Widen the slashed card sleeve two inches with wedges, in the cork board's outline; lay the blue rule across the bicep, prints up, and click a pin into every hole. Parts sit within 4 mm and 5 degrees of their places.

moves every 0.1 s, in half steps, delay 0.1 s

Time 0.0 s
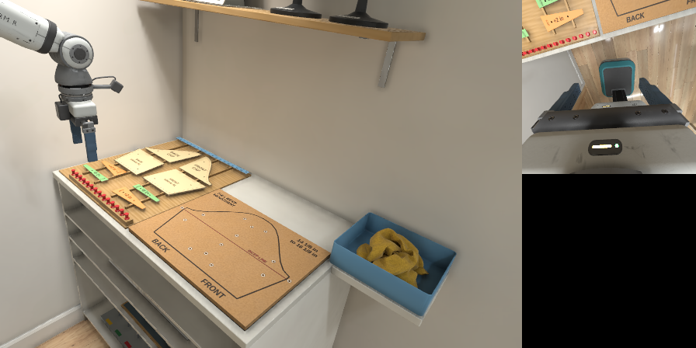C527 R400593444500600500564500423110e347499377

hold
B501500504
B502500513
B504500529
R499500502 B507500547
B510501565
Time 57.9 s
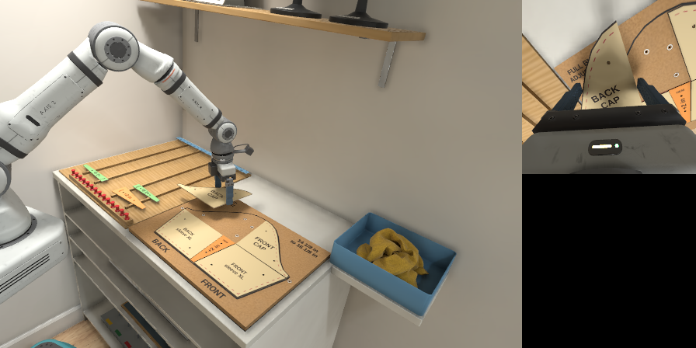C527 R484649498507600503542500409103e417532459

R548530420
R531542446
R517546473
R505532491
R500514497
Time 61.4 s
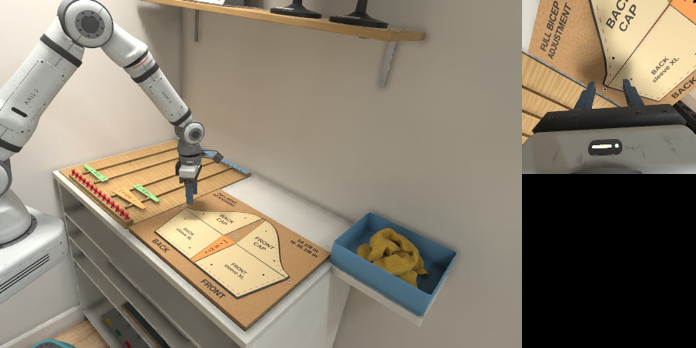C527 R455649491504600501493501400051e403519455

R382500526501536504500
R382500526503536503500
R382500526503536503500
R382500526500534503500
R386506525500534503500
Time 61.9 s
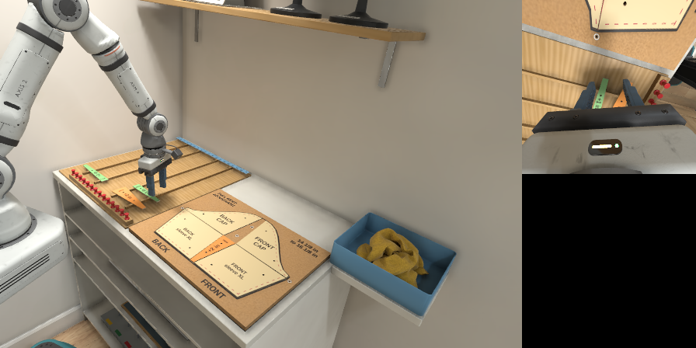C527 R425649498503600500463501407051e389513458

R395518523501536504500
R414530518501534504500
R445540511501530504500
R474538506501522502500
R493524501501512502500
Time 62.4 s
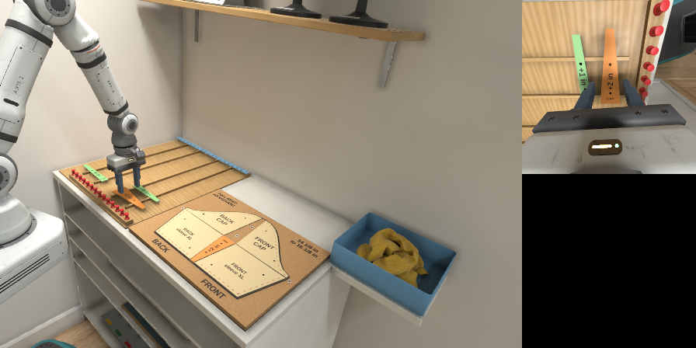C527 R402654503501600500438500421051e380513464

hold
hold
hold
R504508499
R507516497
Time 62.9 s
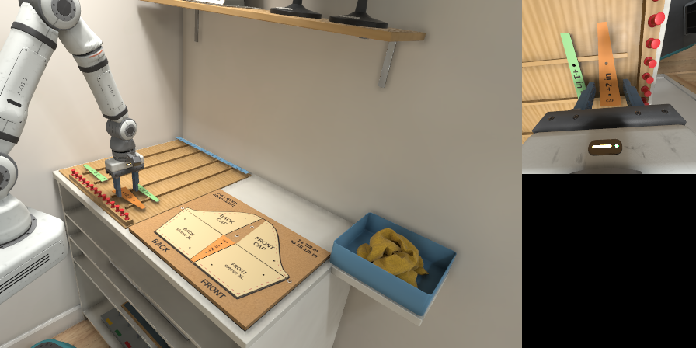C527 R401657503500600500434500425051e381515467

R505518496
R502514499
R499508498
R500504500
hold
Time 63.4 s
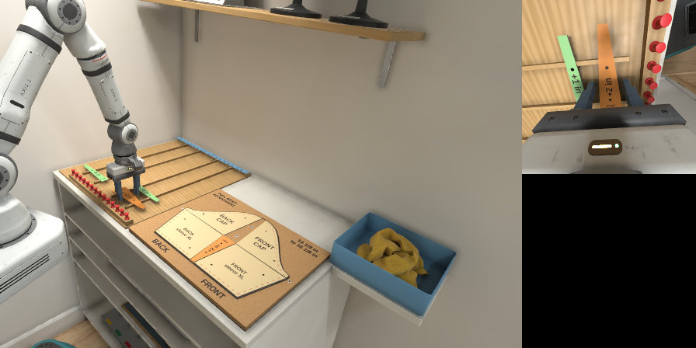C527 R402661502500600500434500425051e383517469

R500500500500500500472
hold
hold
hold
hold
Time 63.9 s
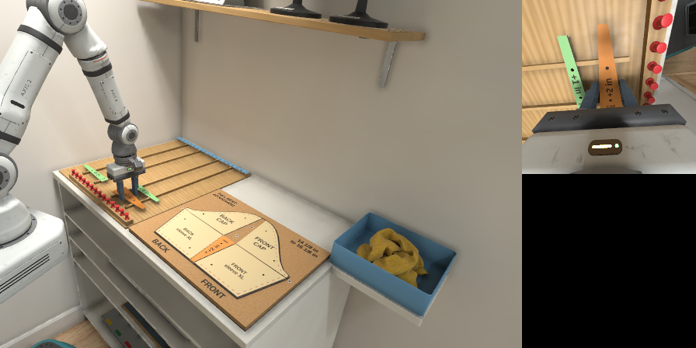C527 R402661502500600500434500425037e383517469

hold
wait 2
R502472499500494500500
R507448497500486500500
R526438491500474500500
R551450484500464500500
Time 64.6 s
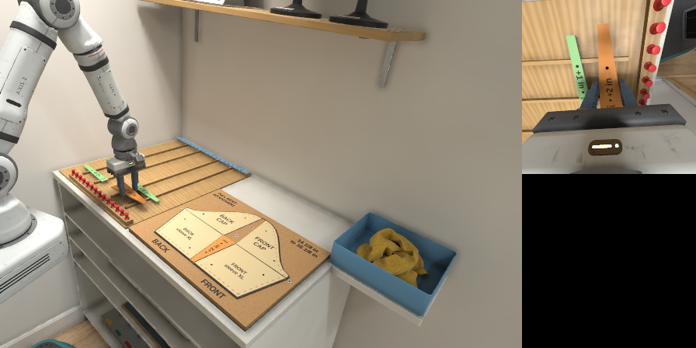C527 R403654502500600500439500421036e381514465

R581470476500460500500
R598486469500460500500
R606496465499458498500
R609498466499458498500
R607500464499458498500
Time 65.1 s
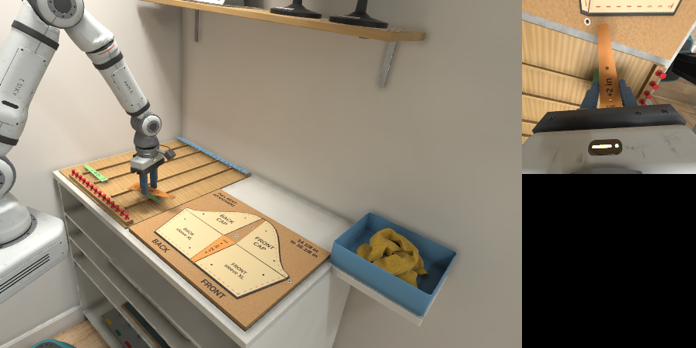C527 R424649495500600500470500405036e388512457

R607500464499458498500
R609500466499458498500
R606500465499460498500
R606500465500460500500
R606500465500458500500
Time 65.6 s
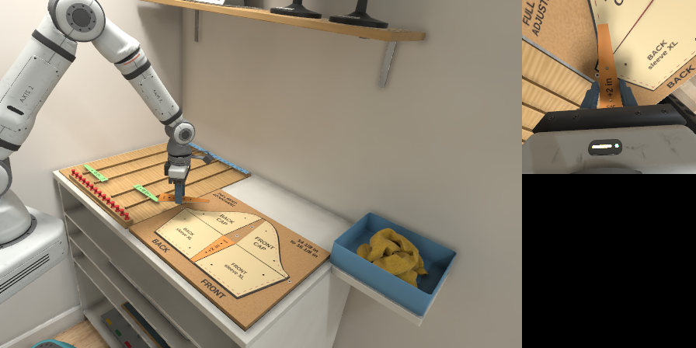C527 R451649486500600500505500400036e401517453

R607500464500458500500
R607500464499458498500
R607500467499458498500
R607500467499458498500
R609502466502460499500
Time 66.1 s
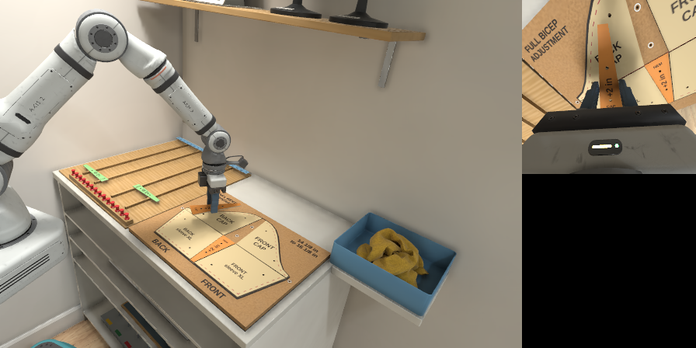C527 R478649478499600500540500408036e415526449

R607506464502462499500
R593518468500460500500
R574532476499460498500
R546540486499466498500
R522538492500474497500
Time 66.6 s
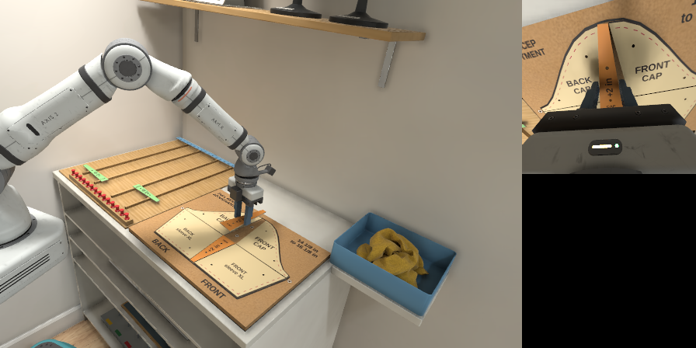C527 R501653471499600500569500427036e429538445

R506524498502486499500
R502508499500494500500
hold
hold
hold
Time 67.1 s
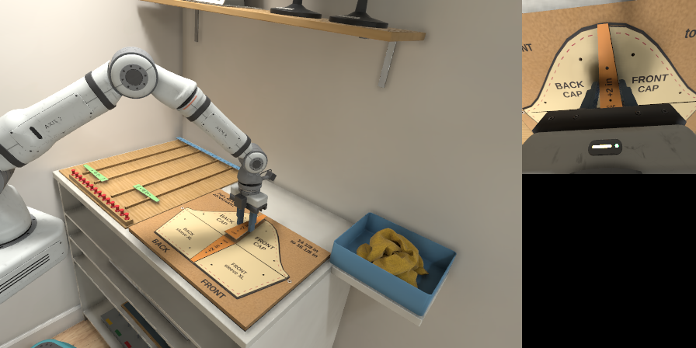C527 R503657470500600500575500434036e432543445

R500506500
R501514502
R501516502
R500514500
hold
hold
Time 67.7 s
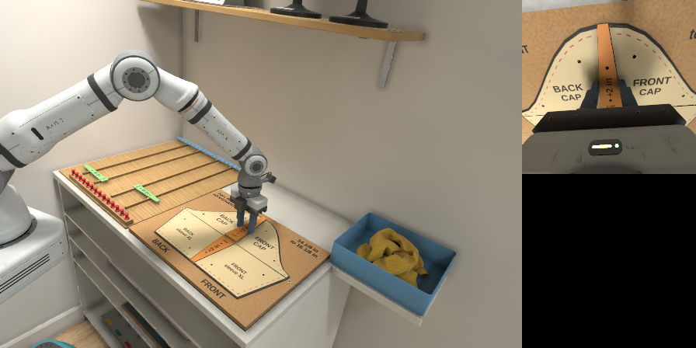C527 R503660470500600500575500434036e433544446

hold
R500500500500500500510
R500500500500500500506
hold
hold
R498494501
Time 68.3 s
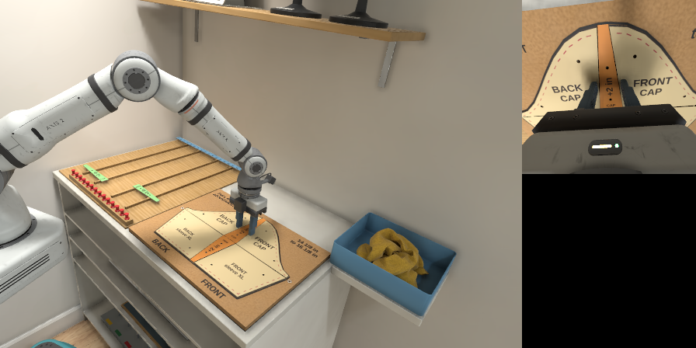C527 R503660470500600500575500434042e434545446

R498468504503500497500
R495442517505500496540
R485438548508500494540
R472456582508500494540
R465478606508500491540
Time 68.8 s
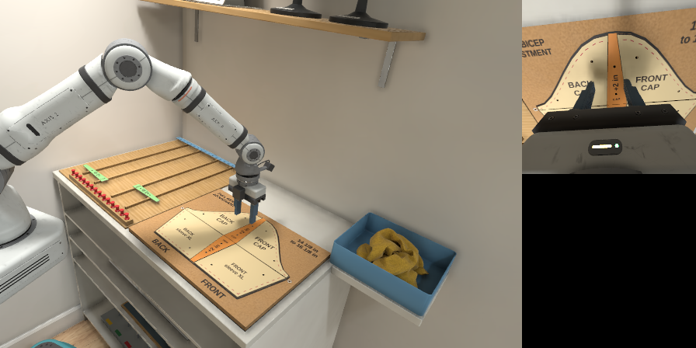C527 R501651476503600504575500434057e429539446

R463490613508500491540
R463498613509500492539
R464500614511500494500
R464502614509500492500
R464500614509500492500
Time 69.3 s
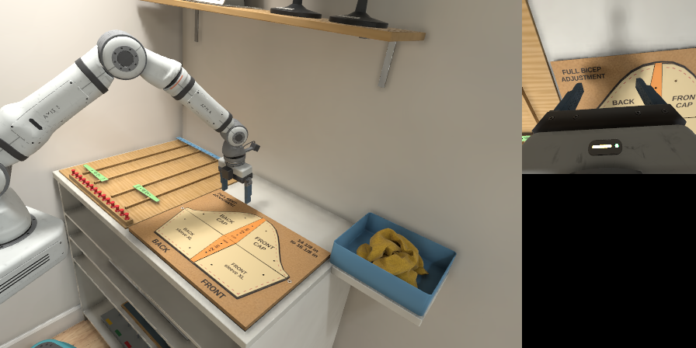C527 R491649504510599511575500434102e422536457

R463500613509500492500
R463498613509500492500
R463498613509500492500
R464498614509498492500
R463502613508498494500
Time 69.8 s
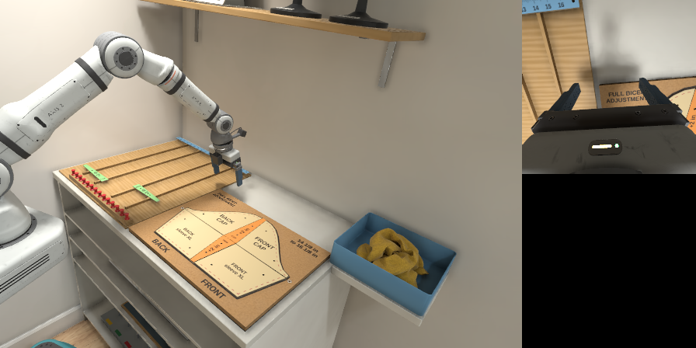C527 R482649533516597518575500434110e415539470

R463500613509500492500
R461500614509500492500
R464498614509500492500
R464500614509500492500
R464500614509500492500
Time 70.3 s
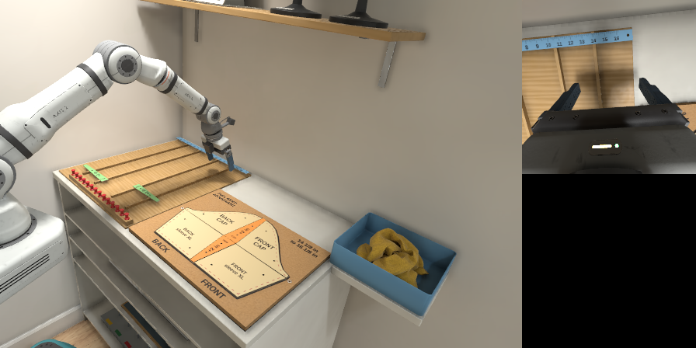C527 R473649561522594524575500434110e409546483

R463500613509500492500
R463498613509498492500
R463498613509498492500
R463500613509500492500
R466508610509500492500
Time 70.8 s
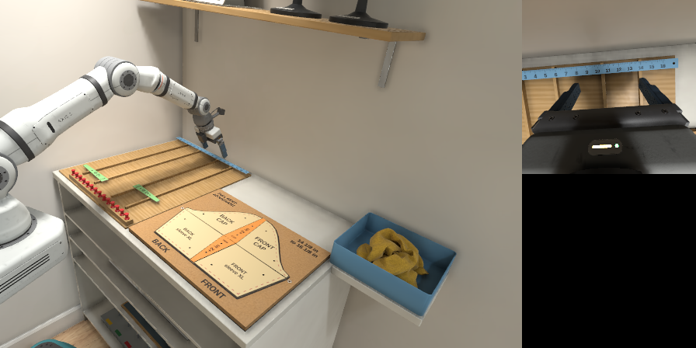C527 R463649590528591531576500434110e403558496

R468520601509500492500
R477532573508500494500
R486538543508500494500
R495526517
hold
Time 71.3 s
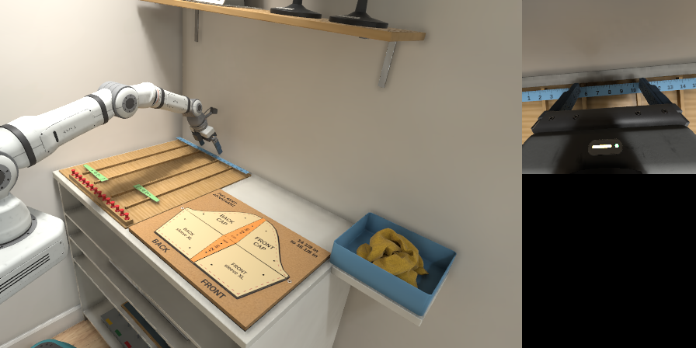C527 R457655608533587537575500434110e398578506

hold
hold
R500500500
hold
R496506501
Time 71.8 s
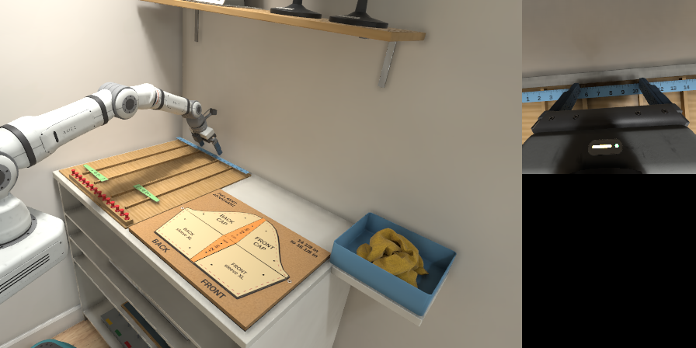C527 R457656609533587537575500434110e398579506

R494512502
R491518502500502500500
R491516502
hold
R497506500
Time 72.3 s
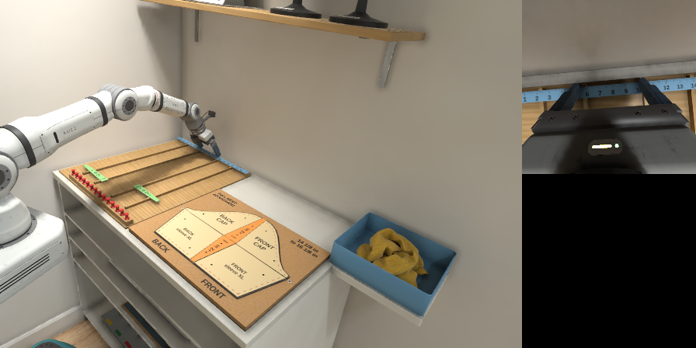C527 R455659609533587537575500434110e398580507

R500506500500500500500
hold
hold
R495506494497500503500
R487506484494500505500
R480508475491500508500
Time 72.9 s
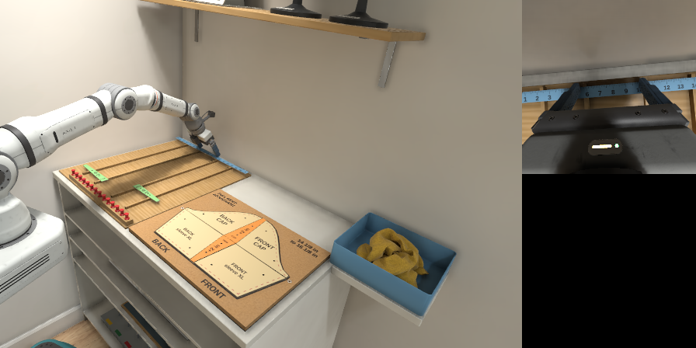C527 R455659609532587537575500434110e397580507

R477508472489500509500
R477510472489500509500
R476510471489500509500
R476510471489500509500
R476512471488500510500
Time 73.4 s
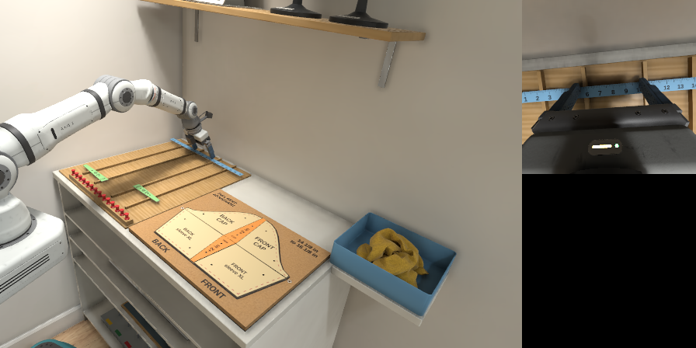C527 R449659603527591531575500434110e396574506

R476512471488500510500
R476512471488500510500
R476512471489498509500
R476512471489498509500
R475512469488500510500
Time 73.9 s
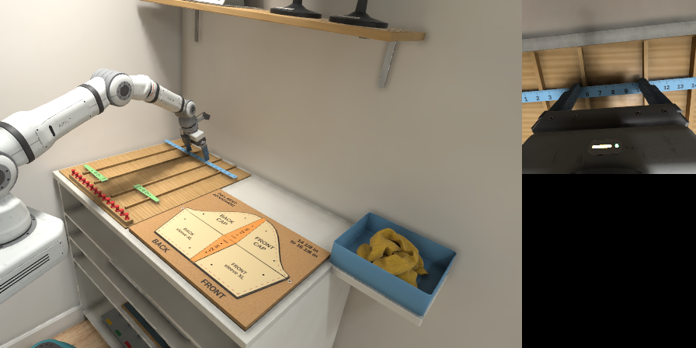C527 R444659596520595523575500434110e396569505

R476512471488500510500
R476510471488500510500
R476510471489500509500
R481510477491500508500
R489510486
